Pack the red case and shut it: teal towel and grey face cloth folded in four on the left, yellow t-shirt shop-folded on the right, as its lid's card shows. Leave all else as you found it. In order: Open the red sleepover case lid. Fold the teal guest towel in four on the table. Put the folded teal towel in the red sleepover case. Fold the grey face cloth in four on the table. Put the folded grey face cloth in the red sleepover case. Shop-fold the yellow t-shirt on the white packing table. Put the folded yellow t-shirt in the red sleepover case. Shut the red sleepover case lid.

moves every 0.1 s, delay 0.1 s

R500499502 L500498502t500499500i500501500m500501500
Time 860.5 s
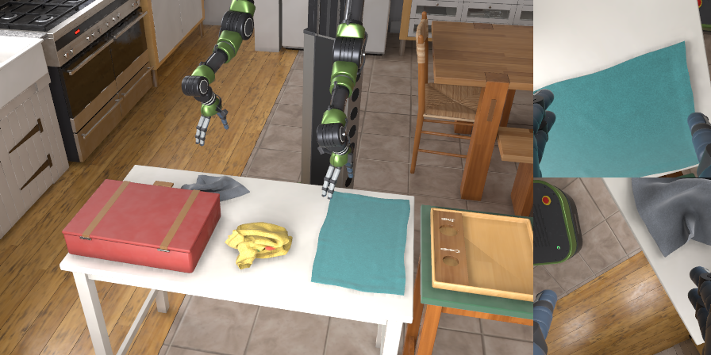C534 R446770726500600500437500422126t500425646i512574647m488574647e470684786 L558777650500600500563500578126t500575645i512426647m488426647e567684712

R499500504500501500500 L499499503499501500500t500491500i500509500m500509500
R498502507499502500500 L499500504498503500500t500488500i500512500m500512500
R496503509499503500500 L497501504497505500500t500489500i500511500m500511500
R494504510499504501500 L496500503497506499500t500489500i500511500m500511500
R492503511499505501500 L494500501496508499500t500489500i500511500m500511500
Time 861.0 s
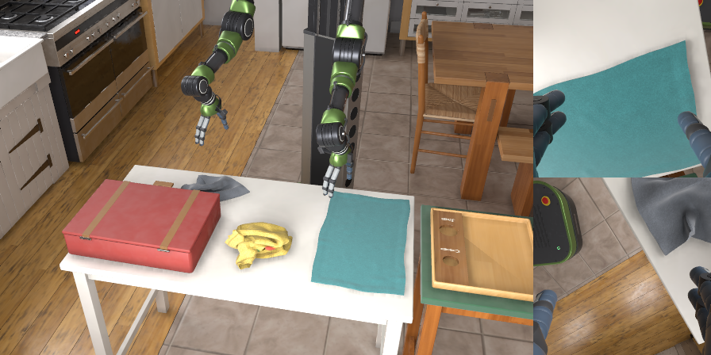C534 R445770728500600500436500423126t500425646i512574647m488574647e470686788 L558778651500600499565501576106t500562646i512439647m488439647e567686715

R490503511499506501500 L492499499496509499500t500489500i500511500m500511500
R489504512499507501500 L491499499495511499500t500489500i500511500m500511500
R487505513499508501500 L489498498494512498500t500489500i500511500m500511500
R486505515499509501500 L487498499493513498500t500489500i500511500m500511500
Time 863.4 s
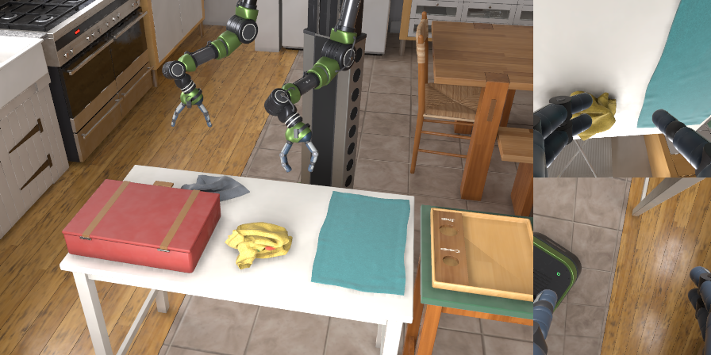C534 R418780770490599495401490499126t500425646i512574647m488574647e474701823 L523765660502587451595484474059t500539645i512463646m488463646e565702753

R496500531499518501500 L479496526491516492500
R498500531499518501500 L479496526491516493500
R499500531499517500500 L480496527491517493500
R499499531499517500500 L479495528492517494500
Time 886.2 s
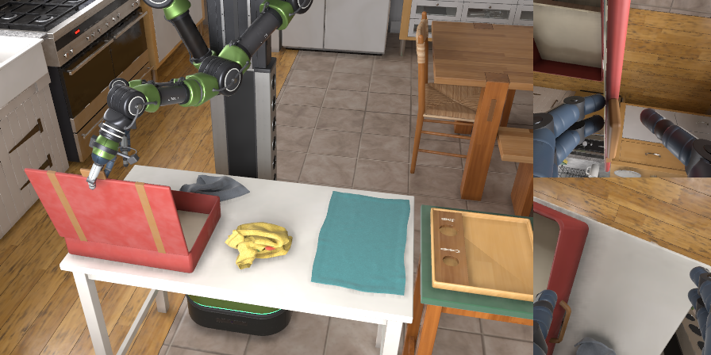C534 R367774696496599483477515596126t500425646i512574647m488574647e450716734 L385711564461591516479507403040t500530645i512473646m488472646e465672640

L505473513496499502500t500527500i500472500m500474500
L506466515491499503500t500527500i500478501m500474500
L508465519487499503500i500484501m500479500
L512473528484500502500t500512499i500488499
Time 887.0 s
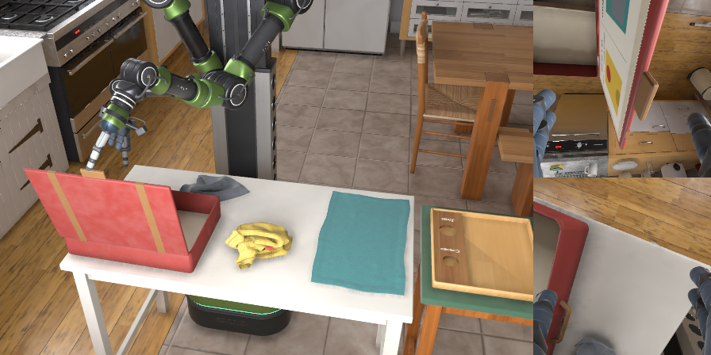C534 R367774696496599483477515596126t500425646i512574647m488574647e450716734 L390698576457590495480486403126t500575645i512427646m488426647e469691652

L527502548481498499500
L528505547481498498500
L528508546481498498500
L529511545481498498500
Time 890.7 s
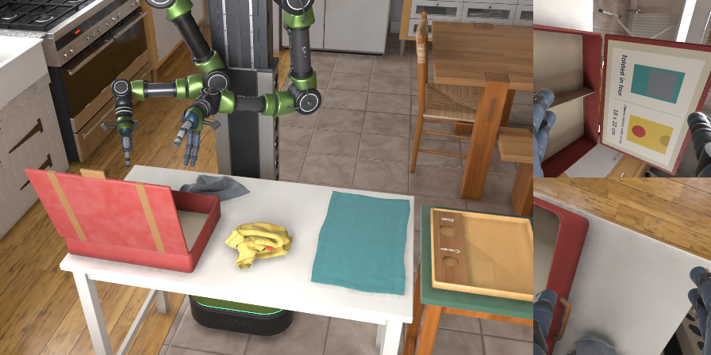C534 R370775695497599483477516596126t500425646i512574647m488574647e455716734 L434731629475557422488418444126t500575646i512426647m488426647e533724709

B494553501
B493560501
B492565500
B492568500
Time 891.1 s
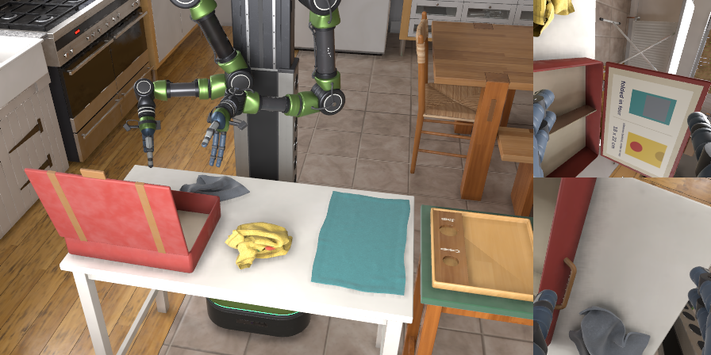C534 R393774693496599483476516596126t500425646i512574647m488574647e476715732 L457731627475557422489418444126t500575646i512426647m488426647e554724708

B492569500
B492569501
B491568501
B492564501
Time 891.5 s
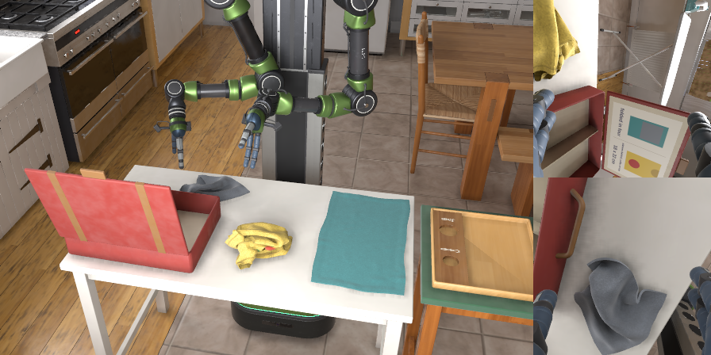C534 R421774691496599483476515596126t500425646i512574647m488574647e504716729 L485731624475557422489418444126t500575646i512426647m488426647e582724705

B493558500
B494550501
B495542501
B496532500
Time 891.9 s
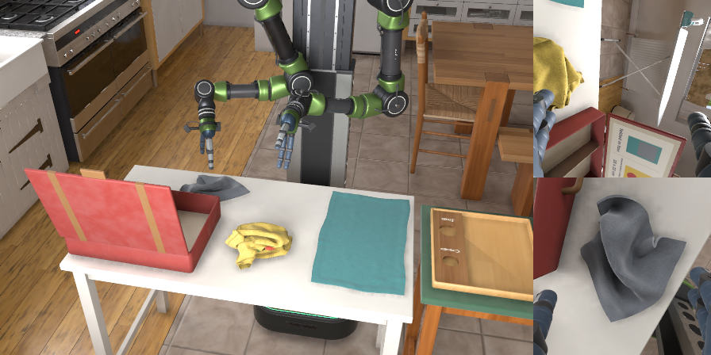C534 R446774689496599483476515596126t500425646i512574647m488574647e528716728 L511731622474557422489418444126t500575646i512426647m488426647e607724703

B498521500
B499510500
hold
hold
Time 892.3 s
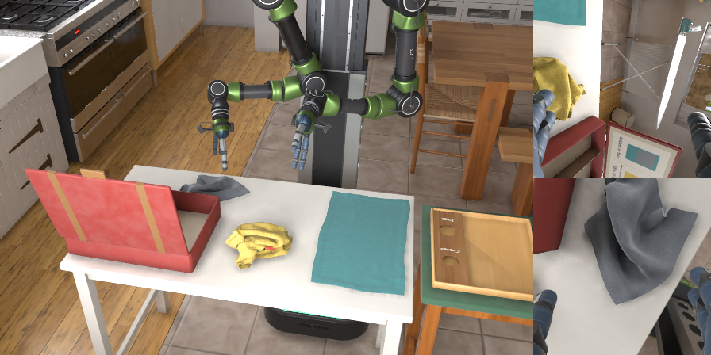C534 R456774688496598483476515596126t500425646i512574647m488574647e538716726 L520731621475557422489418444126t500575646i512426647m488426647e616724702

hold
hold
hold
R498501500500499501500t500502500i500498500m500498500 L503502500500499500500t500497500i500502500m500503500
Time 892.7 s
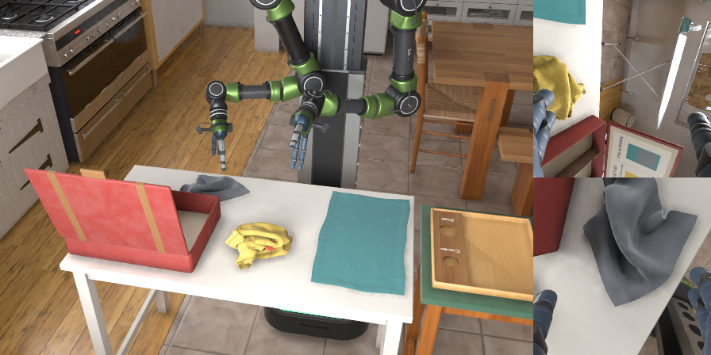C534 R454774688497599483476516596126t500425646i512574647m488574647e538716727 L519731622475557422489418444126t500575646i512426647m488426647e616724703

R493503499500498501500t500511500i500489500m500489500 L503505499501498500500t500489500i500511500m500511500
R487504495500497502500t500512500i500488500m500488500 L503507495502497499500t500489500i500512500m500511500
R483503491501496502500t500511499i500489499m500489499 L504509491503496499500t500490499i500511499m500510499
R479502486501494503500t500510499i500490499m500490499 L506510486504495498500t500490499i500511499m500510499
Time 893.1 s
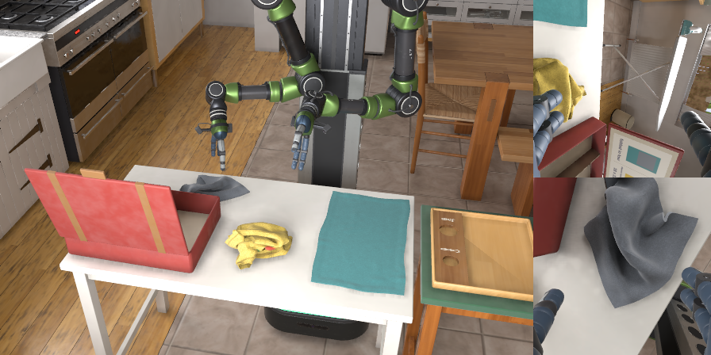C534 R453775687496598483475515596112t500434646i512564647m488564647e536716727 L520732621476557422489418443113t500566646i512436647m488436647e616724703

R476501481501493504500t500511500i500489500m500489500 L508512483505494498500t500489500i500511500m500511500
R475500475501492505500t500512500i500488500m500488500 L510513480506493498500t500488500i500512500m500512500
R474500470501491505500t500512500i500488500m500488500 L512515477507492498500t500488500i500513500m500512500
R476500464501490504500t500512500i500488500m500488500 L514516474508491498500t500488500i500512500m500512500
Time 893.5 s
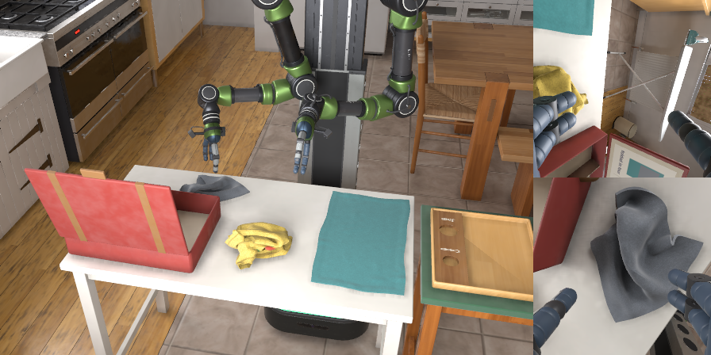C534 R445775681493598484467513593082t500450645i512549647m488549647e525720729 L522736615482562424492422438083t500551646i512451646m488451647e612725702

R480500459501489504500t500512500i500488500m500488500 L517518472508490498500t500488500i500512500m500512500
R486500455501488503500t500512500i500488500m500488500 L518518470509489498500t500488500i500512500m500512500
R492501453501487503500t500504500i500497500m500497500 L520519470509489498500t500488500i500511500m500512500
R500501451501487502500t500509498i500493499m500493499 L521519470510489498500t500492498i500506499m500506499
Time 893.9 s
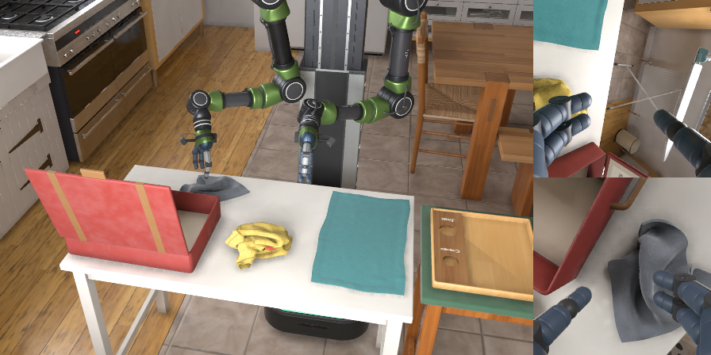C534 R439776669491598485456509589054t500464646i512535647m488535647e514723729 L527742607491569428497428431054t500536646i512466647m488465647e607725700

R506501451501487501500t500503500i500497500m500497500 L522519470510489498500t500498500i500502500m500502500
R512500451501487500500t500504500i500495500m500495500 L523518471510489499500t500493499i500505499m500505499
R516500451501487500500t500507499i500494499m500494499 L524517472510489499500t500484496i500512497m500513497
R521501452501487500500t500520495i500485497m500485497 L525516473510490499500t500496500i500503500m500503500
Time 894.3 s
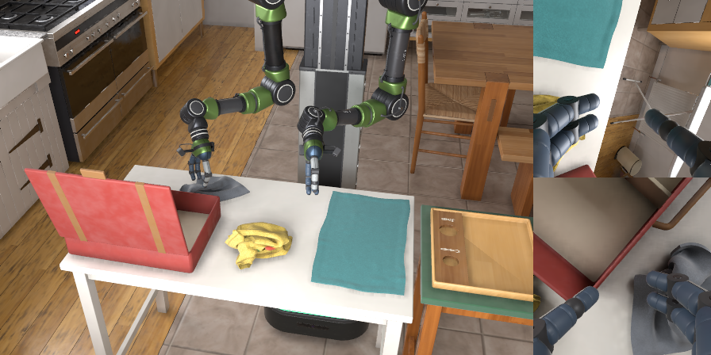C534 R440776656491599486445507583046t500468645i512531646m488531646e506724727 L533747599500576434503434425043t500530645i512471646m488470646e603725698

R524501452502488500500t500504500i500497500m500497500 L526516473510490499500t500506501i500497501m500497501
R528501453502488500500t500494502i500504501m500504501 L526515474510490500500i500494502
R531501453502488499500t500489503i500507502m500507502 L526515475510490500500t500505501
R534501453501488499500 L527514475510491501500
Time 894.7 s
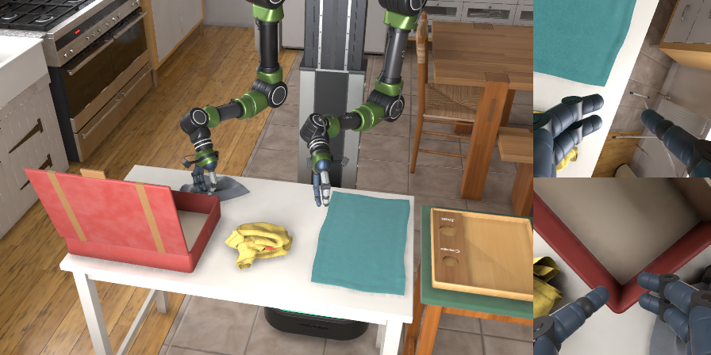C534 R446777641493599487435505576032t500476644i512525646m488525646e499725723 L541753590507582443511443419039t500528645i512473646m488472646e599725694

R536500454501488499500 L527513476511491501500
R538500454501489499500 L528512477511491501500
R539498453502489499500 L529512477510491501500
R540498452502490499500 L530511478510491501500
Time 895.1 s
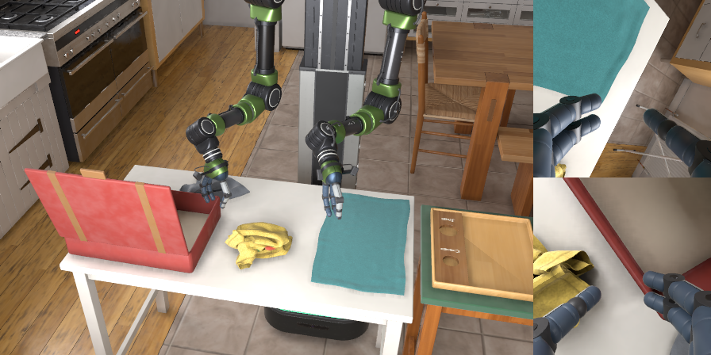C534 R458778625495599489425504566042t500470646i512529647m488529647e493725715 L550758582512589455521454414041t500530645i512472646m488471646e595724687

R542497451501490500500 L530511479510491502500
R544497450501491500500 L530510480510492502500
R547496450501491500500 L531509480510492503500
R550495451501492499500 L532508481510492503500
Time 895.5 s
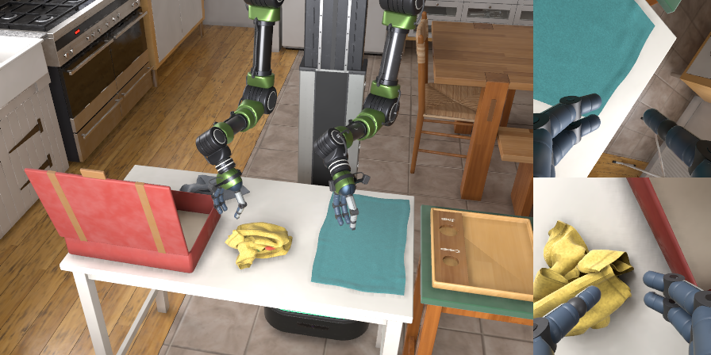C534 R470777610496599490419503558042t500470646i512529647m488529647e491723704 L559761576513593466529464412041t500530645i512472647m488471646e594723681

R553495452502492499500 L532507481509492504500
R556494453502492499500 L532507482509492504500
R559493454502493499500 L533506483509493504500
R562492456502493499500 L533506484509493504500
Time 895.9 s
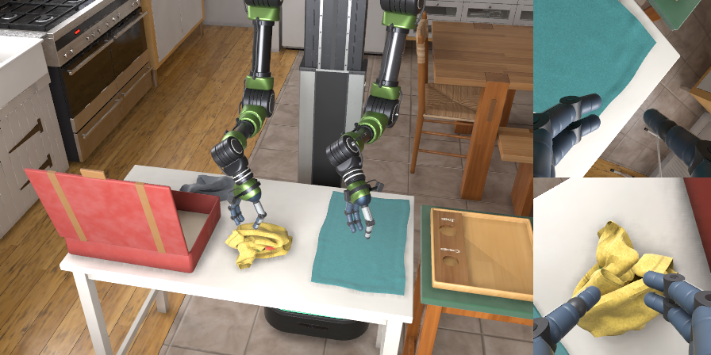C534 R484776597498600492415502552042t500470646i512529647m488529647e491721694 L567764570512596475537473411041t500530645i512472647m488471646e594722676

R564491458502493499500 L534504484509493504500
R567490461502494499500 L534504485509493505500
R568488463502494499500 L534502486508493505500
R566487468502495499500 L532502488508494505500
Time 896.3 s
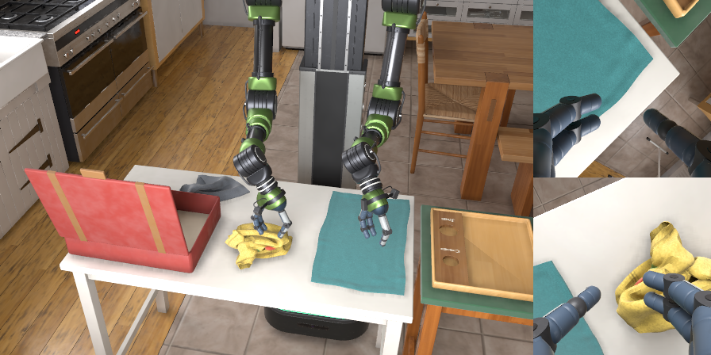C534 R505774582499600495411501545042t500470646i512529647m488529647e496714677 L578766565509599487545485412041t500530645i512472647m488471646e595719668

R563487472502495499500 L530501489507495504500
R558487478502496499500 L527501491506496504500
R553488482502497499500 L524499493505496504500
R546489487 L521499495504496504500
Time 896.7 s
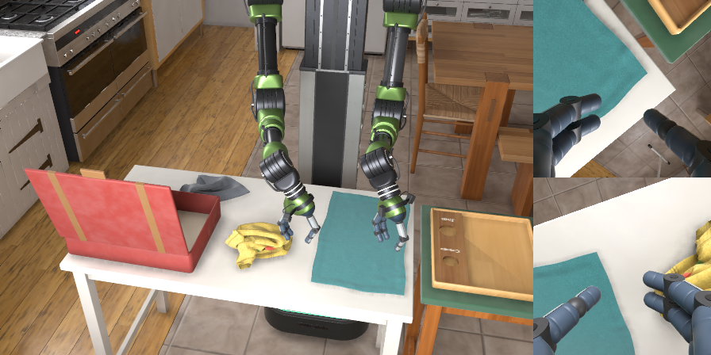C534 R522771574499600498409500541042t500470646i512529647m488529647e501709669 L586767562505600494550492414041t500530645i512472647m488471646e596718664

R539490490501498499500 L518498495503497503500
R532491493 L514499496503498503500
R525492495500498500500 L511499498502498502500
R516495497 L506499499
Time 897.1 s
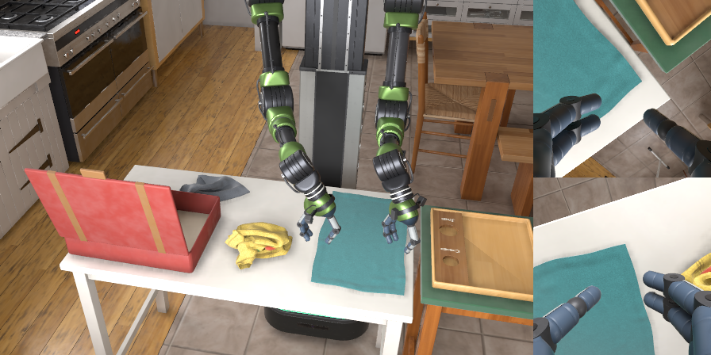C534 R537768569500600499408500539042t500470646i512529647m488529647e507704662 L592767560501600499553499415041t500530645i512472647m488471646e598717660

R508496499500499500500
hold
L500499501
hold
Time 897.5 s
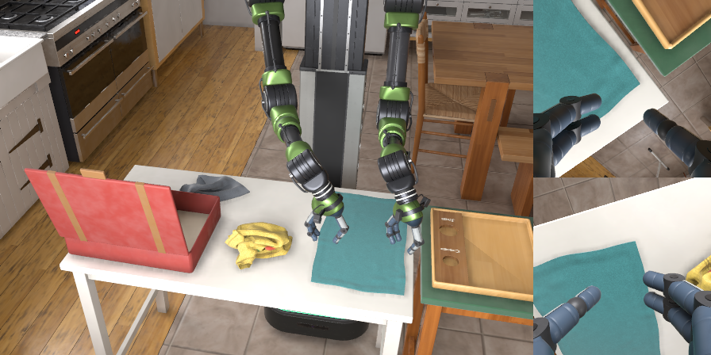C534 R540767569500600500407500538042t500470646i512529647m488529647e508703661 L594767559500600500554500416041t500530645i512472647m488471646e599716660

hold
hold
hold
R499498502 L499498502
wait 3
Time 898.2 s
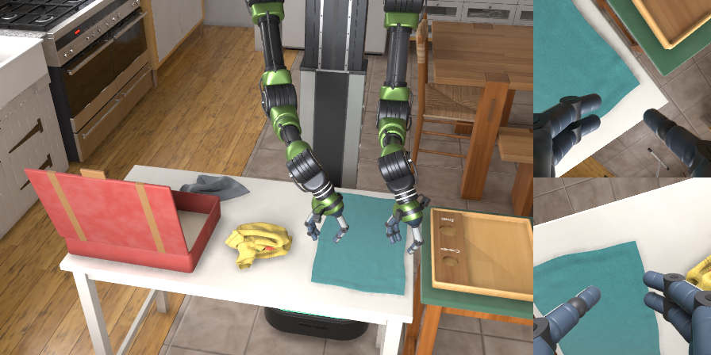C534 R540766569500600500407500538042t500470646i512529647m488529647e508703661 L594766560500600500554500416041t500530645i512472647m488471646e599716660

hold
R499501502 L499501501
R499507501e500506498 L499507501e499506497
R499516501e500515498 L499516501e499515497
R499526501e500523497 L500525501e499524497
R500533501e500527497 L500533501e500528497
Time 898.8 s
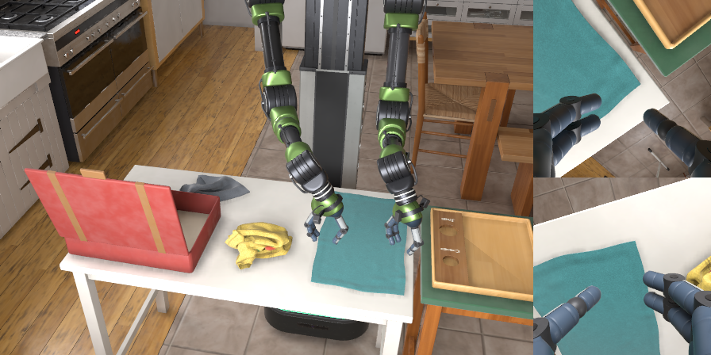C534 R539768569500600500407500538042t500470646i512529647m488529647e508704661 L593768560500600500554500416041t500530645i512472647m488471646e599718660

R500534501e500528497 L500534501e500529498
R500533501e500528497 L500533501e500529498
R500530502e500528498 L500531501e499529498
R499528502e500528498 L500528502e499528497
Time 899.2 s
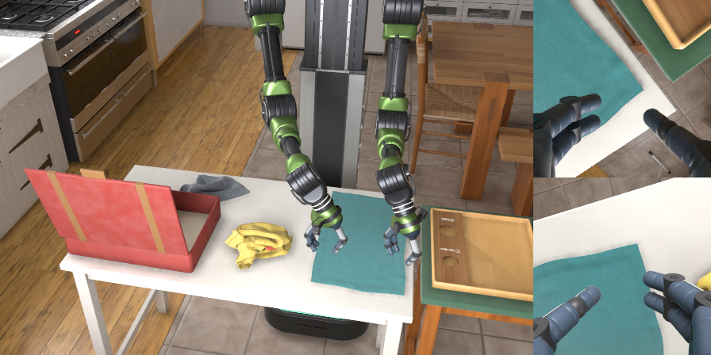C534 R539778569500600500407500538042t500470646i512529647m488529647e508713661 L593778559500600500554500416041t500530645i512472647m488471646e599727660

R499527502e500527498 L500527502e499528497
R499525501e500527498 L499524501e499527497
R500519501e500526498 L499519501e499526497
hold
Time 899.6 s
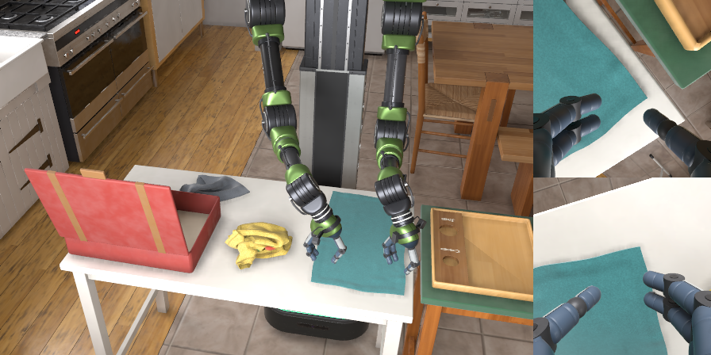C534 R539787569500600500407500538042t500470646i512529647m488529647e508722661 L594787560500600500554500416041t500530645i512472647m488471646e599736660

R500504501
hold
hold
hold
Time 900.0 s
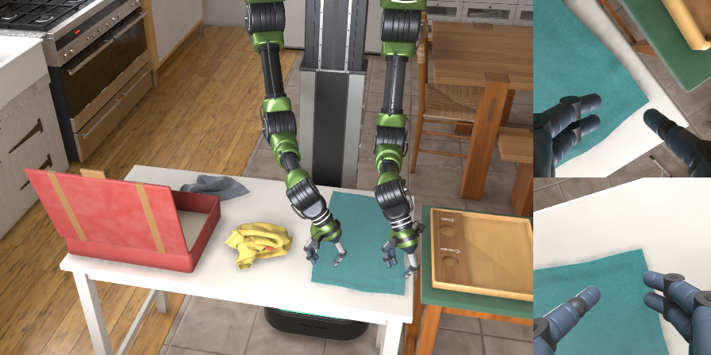C534 R539790569500600500407500538042t500470646i512529647m488529647e508727661 L593790560500600500554500416041t500530645i512472647m488471646e599740660

hold
R499505501 L499505501
R499510500 L498510500
R500517500 L497517500
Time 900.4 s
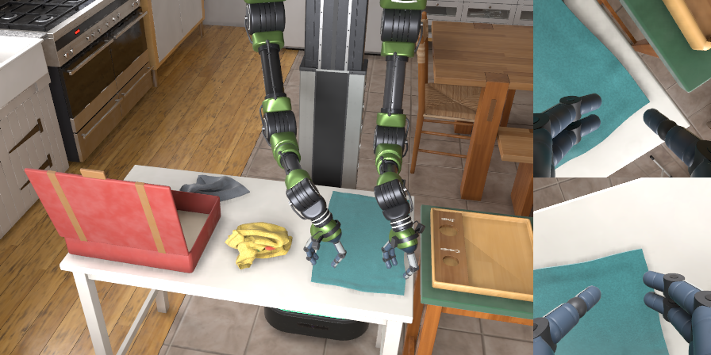C534 R539791569500600500407500538042t500470646i512529647m488529647e508726661 L593791560500600500554500416041t500530645i512472647m488471646e599740660

R500521499 L496521499
R500524499 L496524499501500500500
R500525498 L495525499
R500523499500501499500 L496523499
